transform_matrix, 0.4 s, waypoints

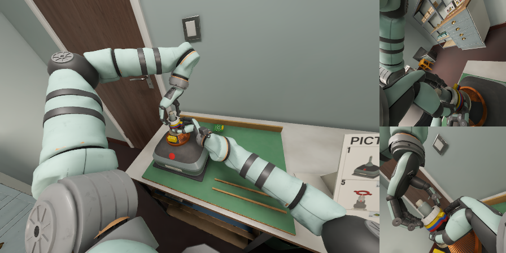R 381 396 981, -54 84 0, 84 54 0, 25, tips 12 13 104, 12 64 105, 5 38 53. L 379 399 1015, 0 0 -100, 100 -6 0, 37, tips 14 -14 104, 20 -63 105, 5 -64 105. Base. Head 44 32. Camera 176 65 1292, 48 58 -65, 67 -72 -15
right matrix: 0.000 0.842 -0.540 0.381 0.003 0.540 0.842 0.396 1.000 -0.001 -0.003 0.981; gripper: 0.025; thumb: 0.012 0.013 0.104; index: 0.012 0.064 0.105; middle: 0.005 0.038 0.053
left matrix: 0.057 0.998 0.003 0.379 0.998 -0.057 0.001 0.399 0.001 0.003 -1.000 1.015; gripper: 0.037; thumb: 0.014 -0.014 0.104; index: 0.020 -0.063 0.105; middle: 0.005 -0.064 0.105
base: 0.000 0.000 0.000
head: 0.761 0.555

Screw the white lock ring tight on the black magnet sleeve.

right matrix: -0.001 0.839 -0.544 0.381 0.007 0.544 0.839 0.396 1.000 -0.003 -0.006 0.980; gripper: 0.011; thumb: 0.014 0.037 0.098; index: 0.015 0.040 0.098
left matrix: 0.242 0.970 0.003 0.378 0.970 -0.242 -0.002 0.399 -0.001 0.003 -1.000 1.017; gripper: 0.041; thumb: 0.013 -0.011 0.104; index: 0.020 -0.066 0.105; middle: 0.005 -0.067 0.105
head: 0.746 0.548
